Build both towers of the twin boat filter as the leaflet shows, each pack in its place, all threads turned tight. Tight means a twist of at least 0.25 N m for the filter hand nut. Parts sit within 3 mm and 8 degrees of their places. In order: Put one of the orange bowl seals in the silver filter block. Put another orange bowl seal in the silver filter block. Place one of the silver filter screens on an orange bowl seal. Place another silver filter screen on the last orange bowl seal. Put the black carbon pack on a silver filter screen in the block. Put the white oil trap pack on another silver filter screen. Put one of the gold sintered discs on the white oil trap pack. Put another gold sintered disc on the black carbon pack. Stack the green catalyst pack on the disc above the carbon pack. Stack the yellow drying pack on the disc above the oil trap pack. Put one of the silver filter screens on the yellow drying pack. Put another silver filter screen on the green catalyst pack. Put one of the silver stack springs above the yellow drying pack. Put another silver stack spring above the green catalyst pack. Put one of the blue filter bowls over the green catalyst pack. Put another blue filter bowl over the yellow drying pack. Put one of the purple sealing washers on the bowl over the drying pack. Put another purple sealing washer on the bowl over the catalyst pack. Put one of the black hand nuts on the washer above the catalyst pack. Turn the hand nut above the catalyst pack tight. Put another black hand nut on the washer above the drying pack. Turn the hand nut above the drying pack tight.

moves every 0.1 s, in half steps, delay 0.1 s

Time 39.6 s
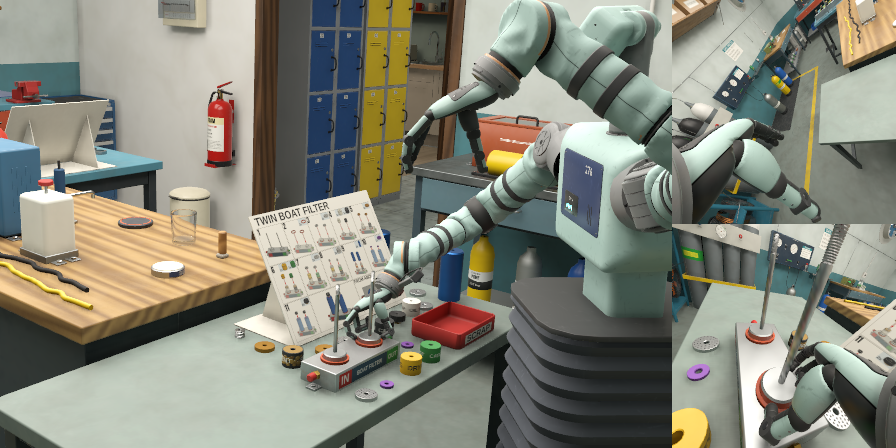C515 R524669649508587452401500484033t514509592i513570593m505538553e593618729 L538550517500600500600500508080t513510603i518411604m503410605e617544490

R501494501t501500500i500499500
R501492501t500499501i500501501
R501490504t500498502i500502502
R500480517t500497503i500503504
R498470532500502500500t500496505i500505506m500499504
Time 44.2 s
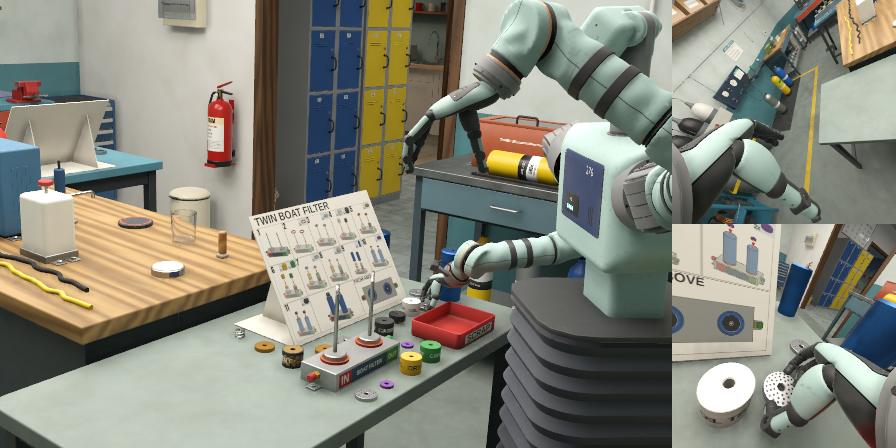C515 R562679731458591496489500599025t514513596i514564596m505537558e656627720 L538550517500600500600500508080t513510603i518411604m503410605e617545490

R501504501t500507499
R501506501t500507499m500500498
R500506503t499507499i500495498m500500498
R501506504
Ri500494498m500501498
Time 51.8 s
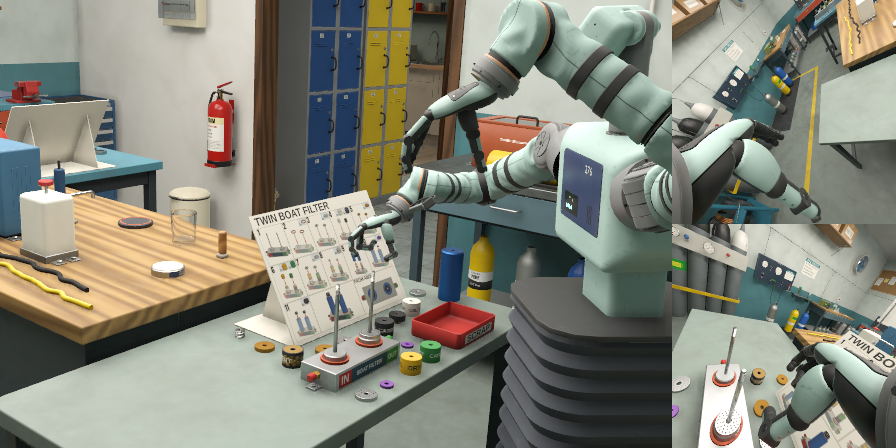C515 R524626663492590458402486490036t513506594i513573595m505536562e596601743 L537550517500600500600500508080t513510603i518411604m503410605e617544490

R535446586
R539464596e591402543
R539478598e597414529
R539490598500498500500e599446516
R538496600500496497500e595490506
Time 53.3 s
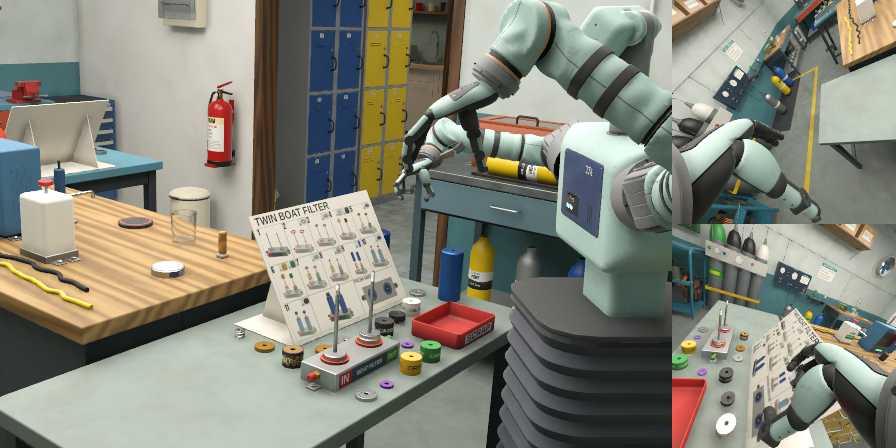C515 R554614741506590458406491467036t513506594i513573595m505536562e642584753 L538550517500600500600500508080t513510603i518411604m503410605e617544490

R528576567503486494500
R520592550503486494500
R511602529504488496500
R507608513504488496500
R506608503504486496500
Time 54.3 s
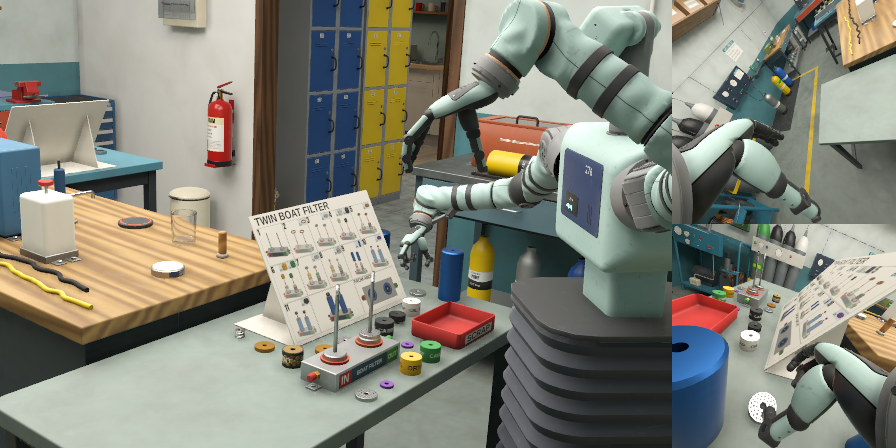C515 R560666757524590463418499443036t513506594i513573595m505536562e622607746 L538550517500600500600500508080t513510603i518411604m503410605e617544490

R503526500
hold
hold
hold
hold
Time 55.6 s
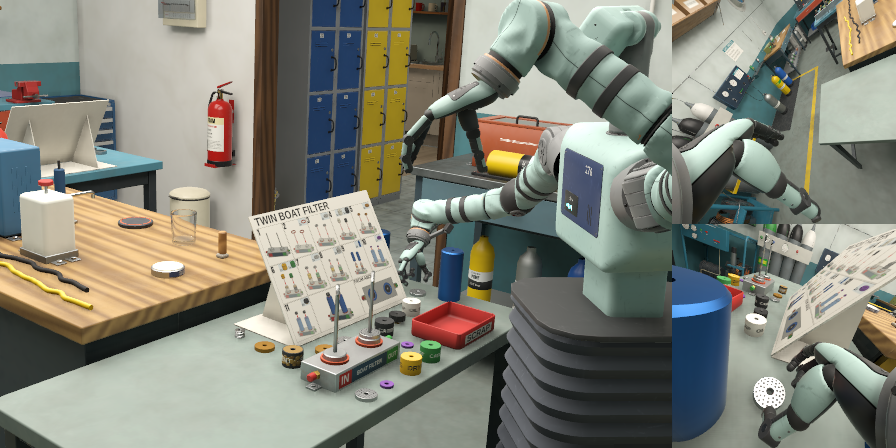C515 R560675756525591466419500441036t513506594i513573595m505536562e618610744 L538550517500600500600500508080t513510603i518411604m503410605e617544490

R506520492
R504510496
hold
hold
Rt499502498i500497497
R503500500t500505497i501495497
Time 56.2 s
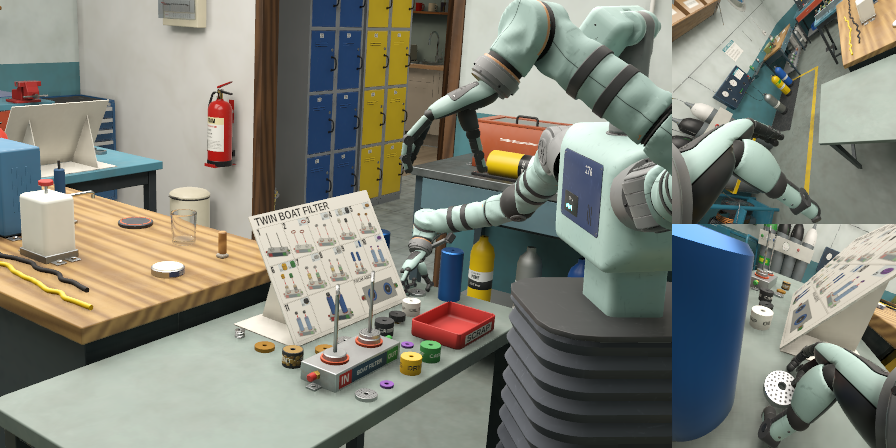C515 R561680755525591466419500441036t513506594i513573595m505536562e618613742 L538550517500600500600500508080t513510603i518411604m503410605e617544490

R501502499t500504497i501495498
R501502499t500505498i500496499
Rt500503499i500496500
Rt500506500i500495500
R503494500i501495500
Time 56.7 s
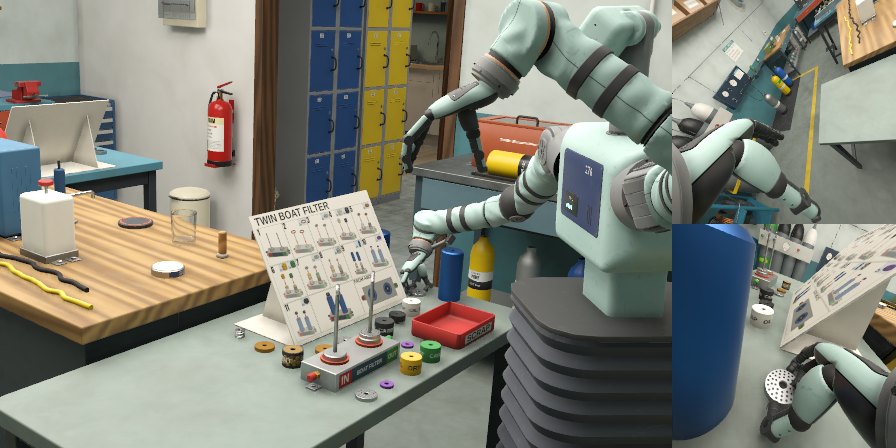C515 R562681755525591466419500441027t513512591i513566592m505536562e617613742 L538550517500600500600500508080t513510603i518411604m503410605e617544490

R503486500t500502499i500498499
R503468500t500506498i501494497m500500498
R501448499t501507498i501492497m500500497
R501424499t501506499i501494498
R500406494t501506499i501493498m500500497
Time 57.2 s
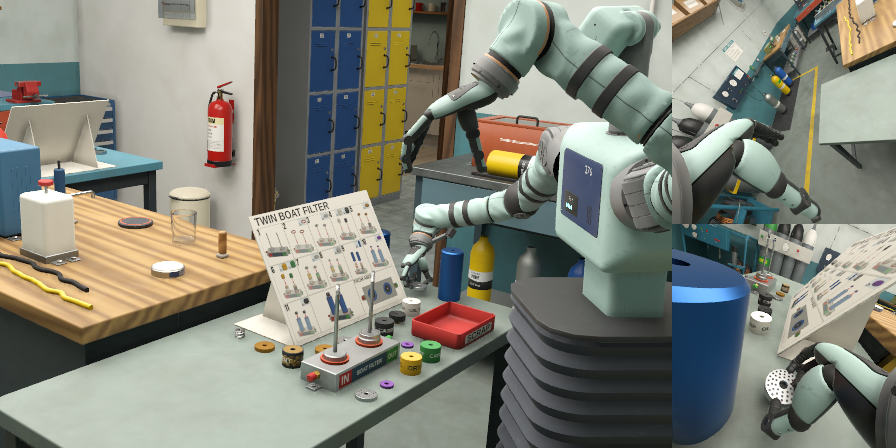C515 R562674755525591466419501441024t513514590i513564591m505536560e621611744 L537550517500600500600500508080t513510603i518411604m503410605e617544490

R491408476t500508499i501492498
R478418451t500509499i501491498m500500497
R466434430t500510498i501490497
R459452417m500500497
R457464409t501512497i502489497
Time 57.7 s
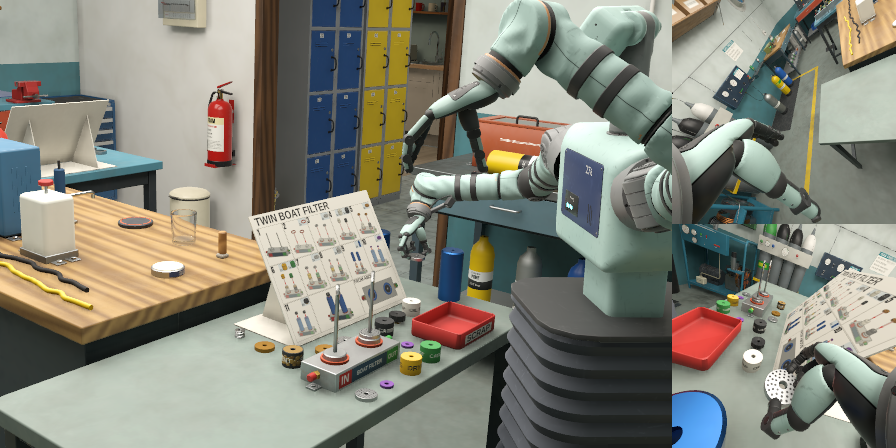C515 R557653745525591467419501441024t513514591i513564591m505536556e629601749 L538549517500600500600500508080t513510603i518411604m503410605e617544490

R455470407m500500498
R454474406
R454476406
R454478406499496501500m500501499
R454478406499490501500
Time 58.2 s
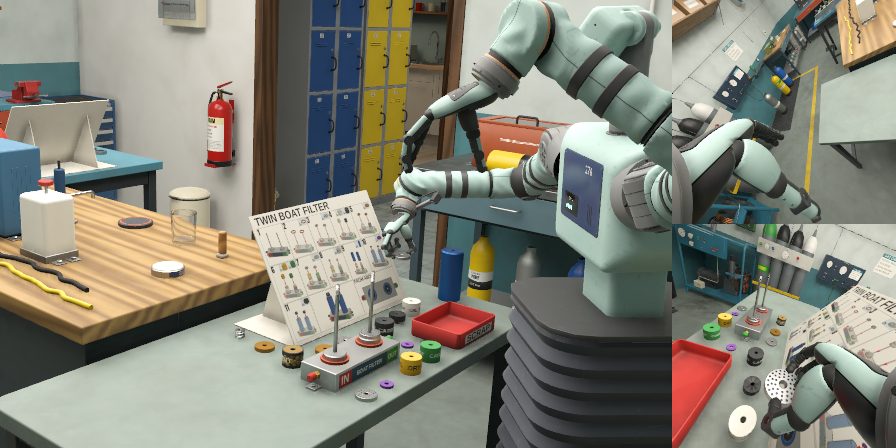C515 R545646720526591466419501441023t513514591i514564591m505536554e623601749 L538550517500600500600500508080t513510603i518411604m503410605e617544490

R454478406499486501500
R452478407499486501500
R452476404499484501500
R454476406499484501500e420518466
R454478406500484503500e417520457
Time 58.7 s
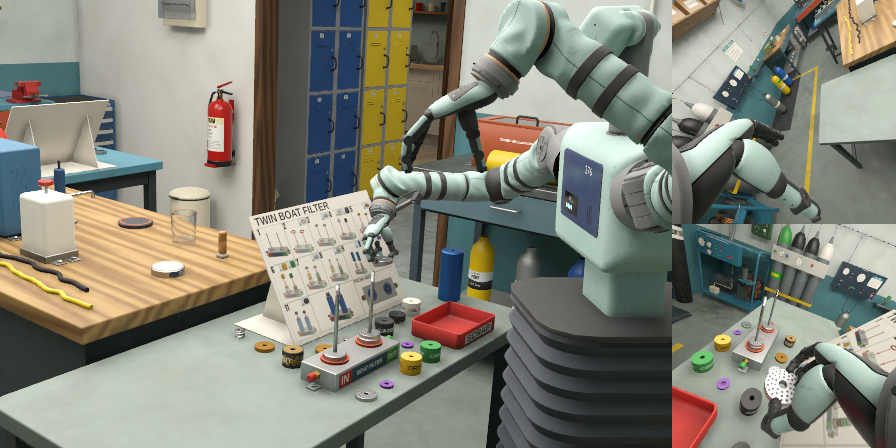C515 R532641694530590470427501431024t513514591i514564591m505537553e604604745 L537550517500600500600500508080t513510603i518411604m503410605e617544490

R452478404500484503500
R452478404499484501500
R454476406499484501500
R454476406499484501500
R454478406500484503500
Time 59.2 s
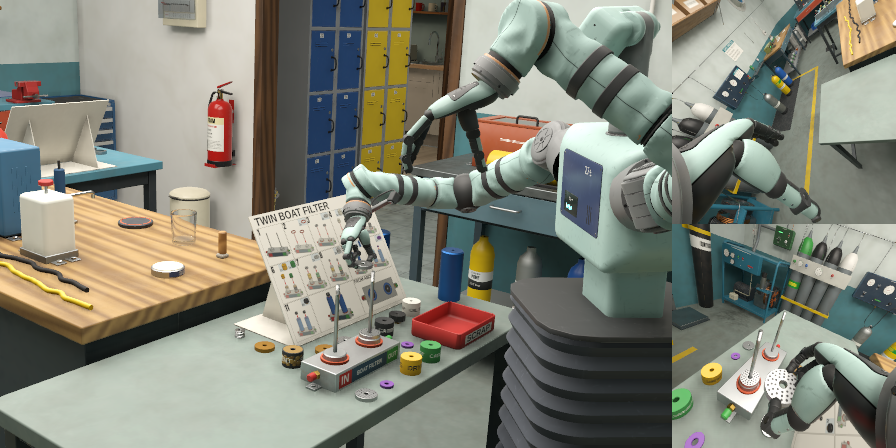C515 R519636669534590474439501421024t513514591i514564591m505537553e582606731 L537550517500600500600500508080t513510603i518411604m503410605e617544490

R454478406500484503500
R454478406500484503500
R455478407499484501500
R457478409499484501500
R463482421500488503500
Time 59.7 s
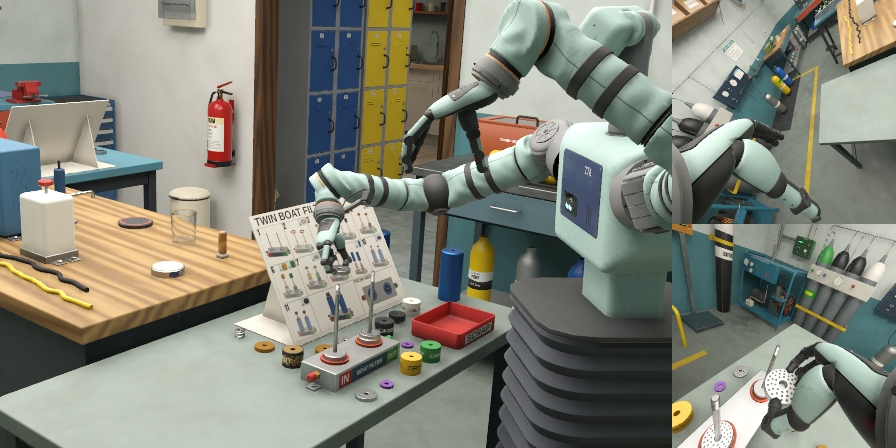C515 R507631643538590480453500412024t513514591i514564591m505537553e561603710 L537550517500600500600500508080t513510603i518411604m503410605e617544490

R474484441500492503500
R485488467500496503500
R493494487
Rt502509498i501490497
Rt501506499i500493499m500501499
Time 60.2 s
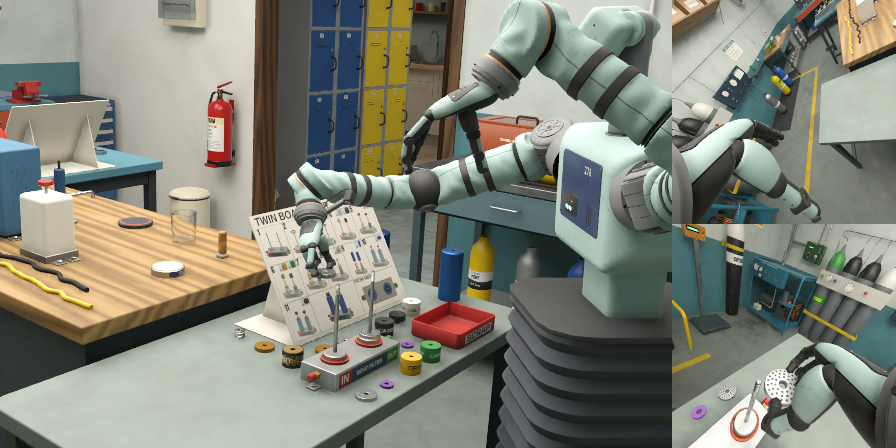C515 R500628629539590483459500409024t513514591i514564591m505537553e553598695 L538550516500600500600500508080t513510603i518411604m503410605e617544490

Rt501505499i500495499
hold
hold
hold
R503496503
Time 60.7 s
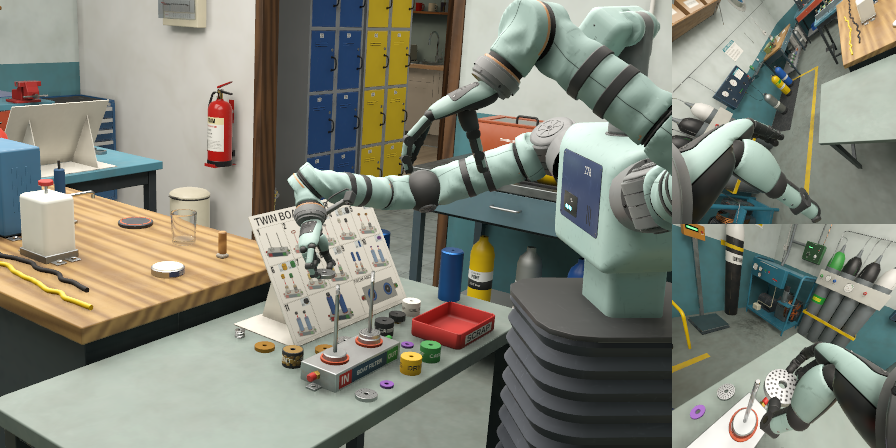C515 R500628629539591483459500409025t514514591i513565592m505538552e553598695 L538550517500600500600500508080t513510603i518411604m503410605e617544490

R504496504
hold
hold
hold
R516498496
R530498491
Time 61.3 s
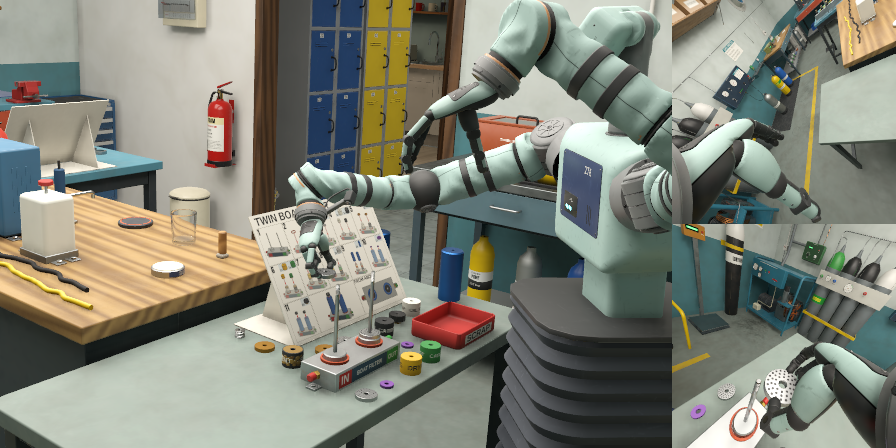C515 R500628629539591482459500409025t514514591i513565592m505538552e554598695 L538550517500600500600500508080t513510603i518411604m503410605e617544490

R531500489i501493499
R527502491500498500500t500507498i501492498
R520506495t500508498i501491497
R511506497t500505499i501494499
R504508499
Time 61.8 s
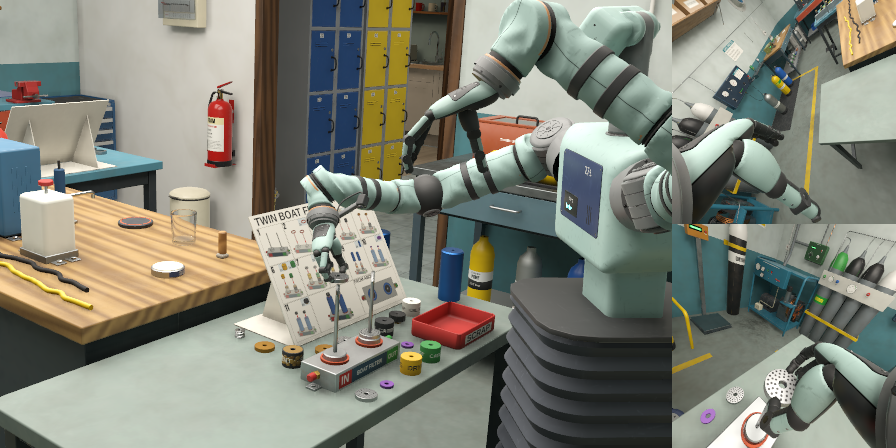C515 R507629627538591483460500408024t514514591i513564592m505538552e556601698 L538550517500600500600500508080t513510603i518411604m503410605e617544490

R501510501
R503512503i501494498
R503516503
R503532503
R503552503
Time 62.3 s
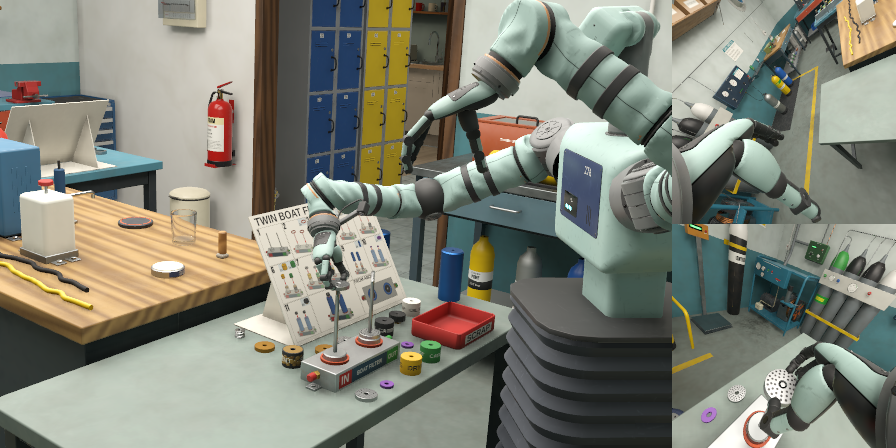C515 R507633626539591483460500408025t514514591i514564592m505538552e557603697 L538550517500600500600500508080t513510603i518411604m503410605e617544490

R501576501t500506499
R501592501t500507499i501492498
R503594503t500508498
R503590503t500509498i501490497
R503570503t500510498i501489497
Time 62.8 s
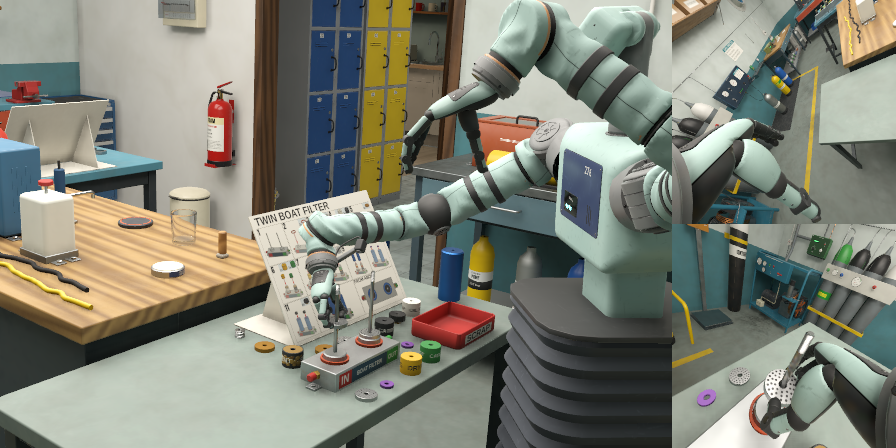C515 R507655626539590483460500408024t514514591i513564591m505538552e560611692 L538550517500600500600500508080t513510603i518411604m503410605e617544490

R503546503t501511497i502488496
R503522503
Rt501511497
Rt500509498i502490497
Rt499508498i501491497
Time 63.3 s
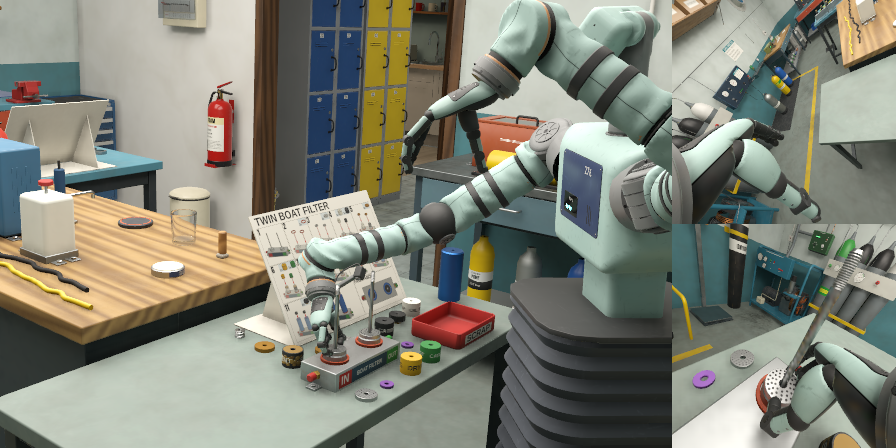C515 R507667626539591483460500408024t514515590i513564591m505538552e562614687 L538550517500600500600500508080t513510603i518411604m503410605e617544490

Rt500506499i501492498
R501496501t500502500i500497500
R501494501t500499500i500501500
R503492503
R500490503t499498500i500502500
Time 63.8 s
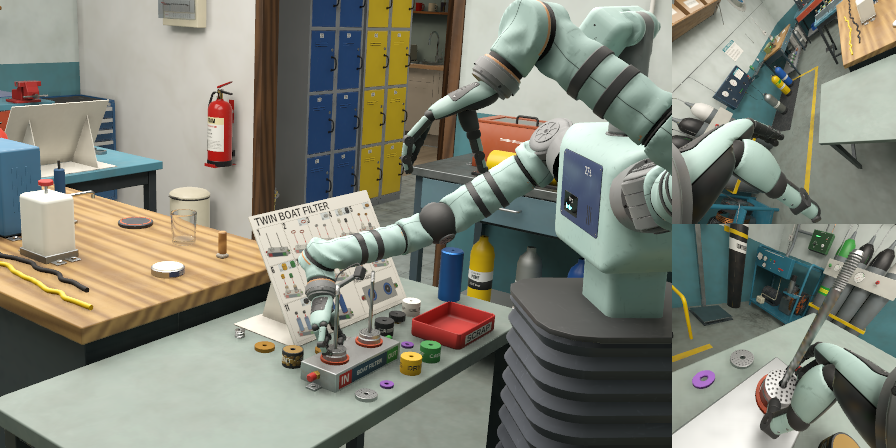C515 R507666626539591483460500408025t514514591i513565592m505538552e562614687 L538550517500600500600500508080t513510603i518411604m503410605e617544490

R487478507t500498500i500502500
R476468518t500495502i500506502m500499502
R475470543500504500500t500494504i500506504m500499505
R483474569500508500500m500498506
R511484586500510500500t499497502m500499506
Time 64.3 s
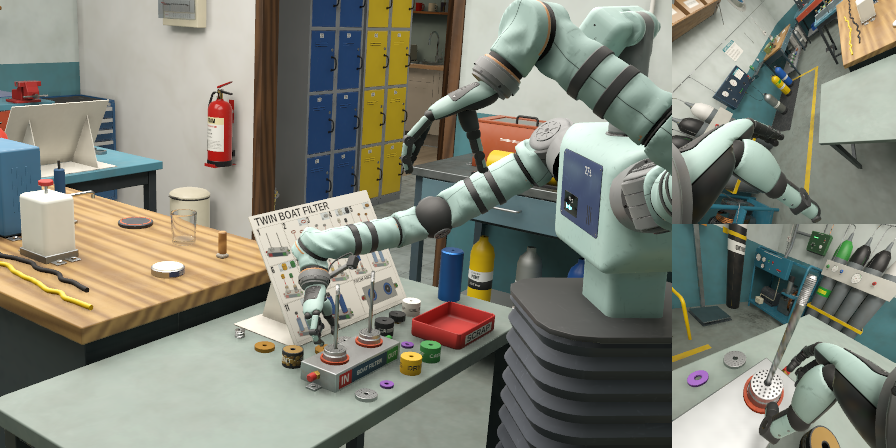C515 R502661631538591483459500409033t514509593i513572594m505537554e559610688 L538550516500600500600500508080t513510603i518411604m503410605e617544490

R539494593500510500500m500500505
R556500593500512500500
R562500590499512499500m500500502
R562502588499510499500
R562504588499510499500m500500501
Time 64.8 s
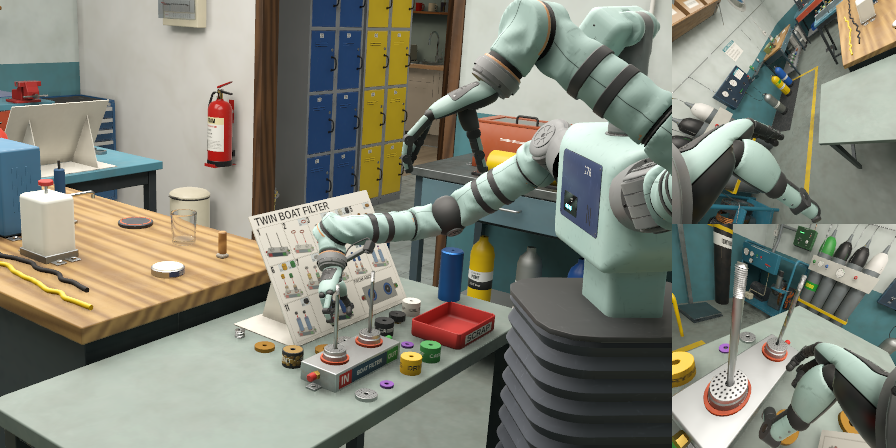C515 R511660655536591479449500414036t513506595i513573596m505536561e573616713 L538549517500600500600500508080t513510603i518411604m503410605e618544490

R562506588499510499500
R562508588500510497500e575502558
R561512586500512497500
R556518579499510499500
R541524555499506499500
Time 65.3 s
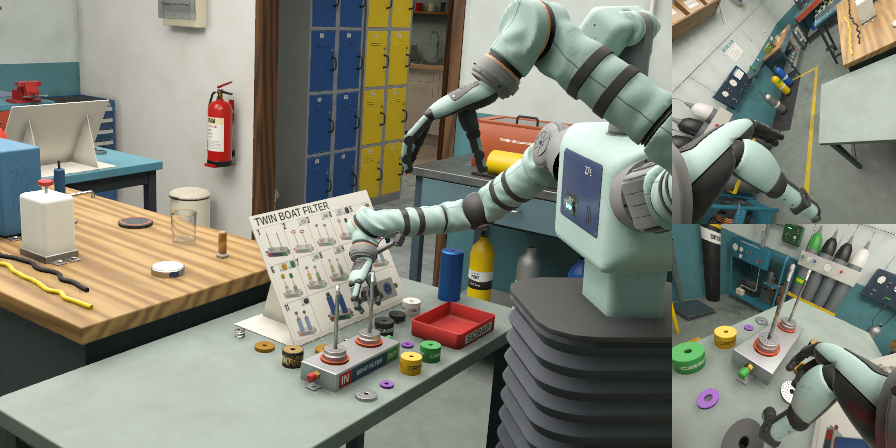C515 R527662679533591475440500420036t512506595i513573596m505536562e594617731 L538550517500600500600500508080t513510603i518411604m503410605e617544490

R525526532499504499500
R511516514
hold
hold
hold
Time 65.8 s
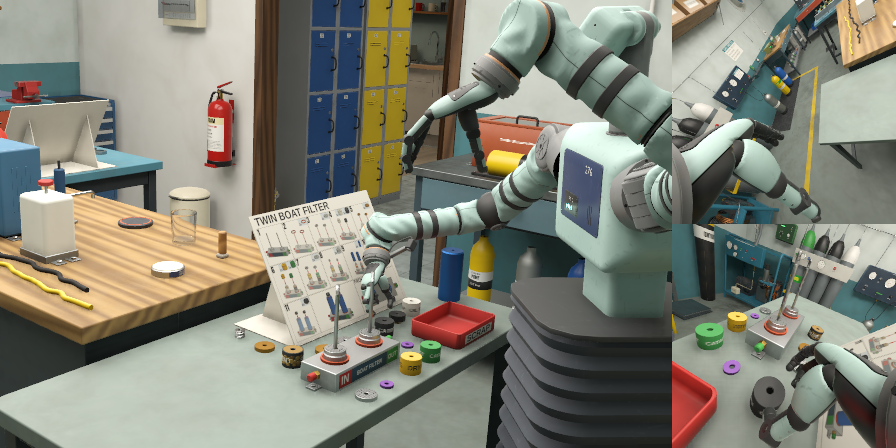C515 R533667687533590473437500422036t512506595i513573596m505536562e601617734 L537550517500600500600500508080t513510603i518411604m503410605e617545490

hold
hold
hold
R501498499
hold
hold
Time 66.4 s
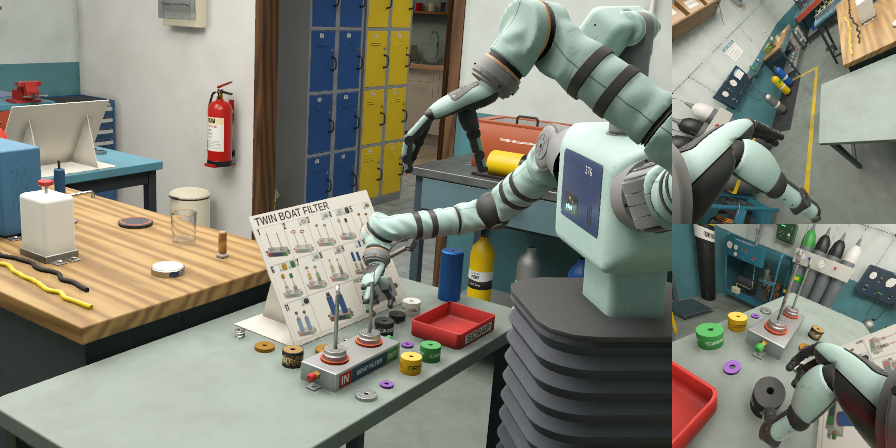C515 R533667687533590473438500422036t512506595i513573596m505536562e601617734 L538550517500600500600500508080t513510603i518411604m503410605e617544490

hold
R506516497
R510532493
R511530492
R509520495
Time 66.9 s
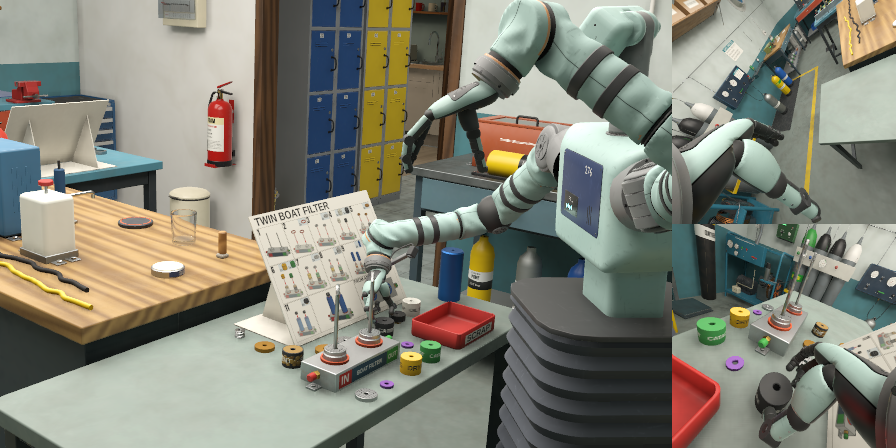C515 R535672686533590473438500422036t512506595i513573596m505536562e602619733 L538550517500600500600500508080t513510603i518411604m503410605e617544490

R506510497
hold
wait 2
Rt501504496i500495496
R500500500
Rt500504497i500496497
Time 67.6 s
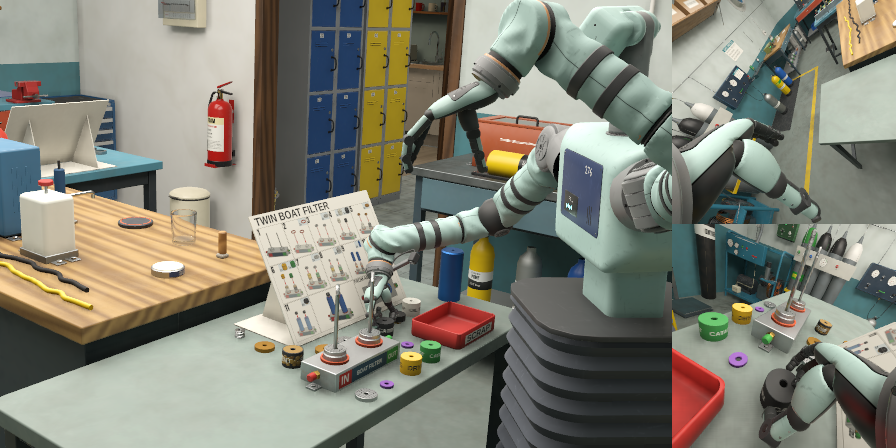C515 R535674685533590473438500422035t513507594i513572595m505536562e603620732 L538550517500600500600500508080t513510603i518411604m503410605e617544490

R503500500t500505499i500497499
Ri500495499
Rt500506500i500495500
Rt500503500i500499500
R501498501t500505499i501495499m500500499
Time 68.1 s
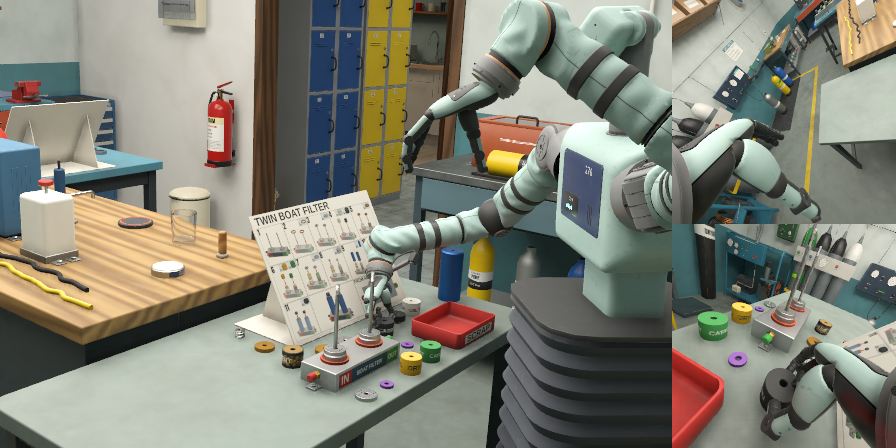C515 R535675685533591473438500422025t513513591i513565592m505536562e603621732 L538550517500600500600500508080t513510603i518411604m503410605e617544490

R500486500t501510497i502489496m500500497
R494468497t501515496i502484494
R478444491t501510497i502489496m500500497
R461428482t500505499i501494499m500500497
R448422475
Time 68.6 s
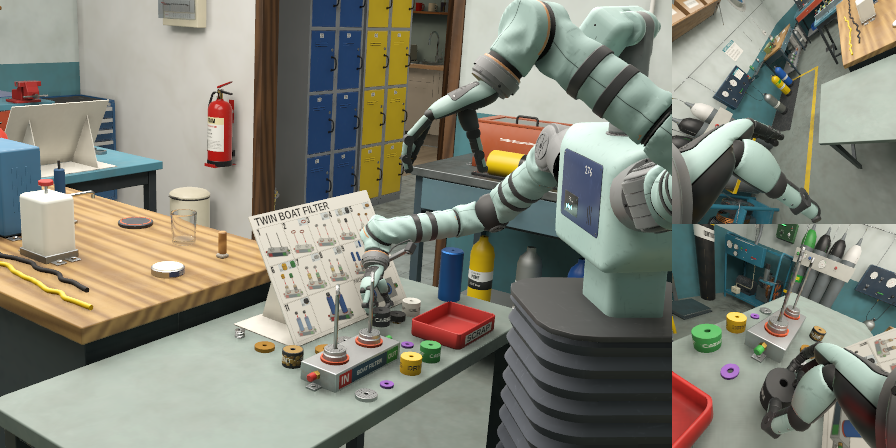C515 R531666684533591473438500422023t513514591i514564591m505537559e600618733 L538549517500600500600500508080t513510603i518411604m503410605e617544490

R443420472m500500497
R447416462
R460416453
R476414446m500500498
R488414439
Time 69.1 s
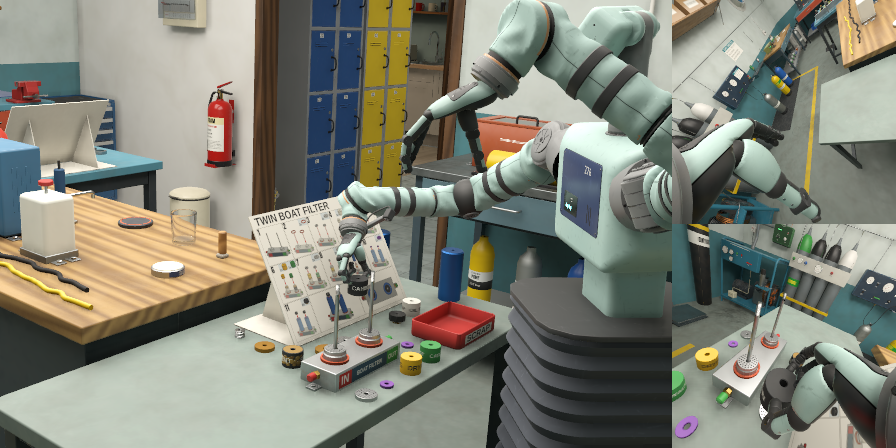C515 R518644673533590474438500422024t513514591i514565591m505537555e585609732 L537550517500600500600500508080t513510603i518411604m503410605e617544490

R500416434t501507499i501493498m500501498e465478487
R508422431t501508498i501491497
R511434442t501510498i501490497
R511450456t501512497i501488496
R509470475t501513497i502487496
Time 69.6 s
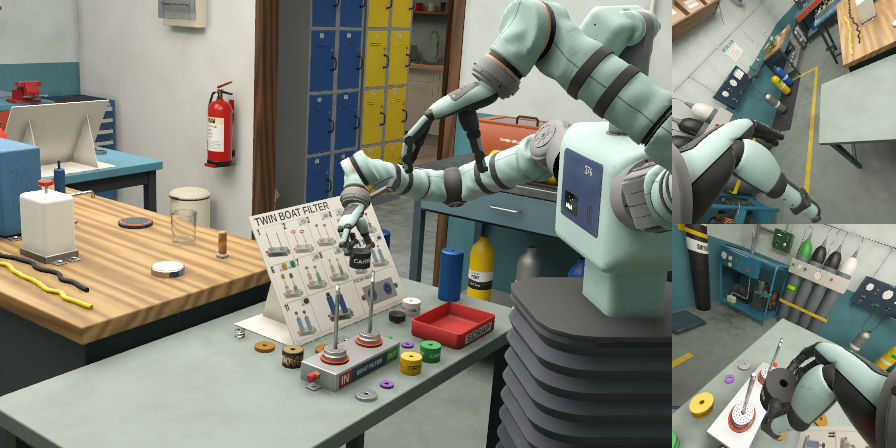C515 R518625656533591474438500422024t513514591i513564591m505538553e575602729 L538550517500600500600500508080t513510603i518411604m503410605e617544490

R504484490t501515496i502486495
R503494497t501513497i502487496
Rt501508498i501492498
Rt501505499i501494499
hold
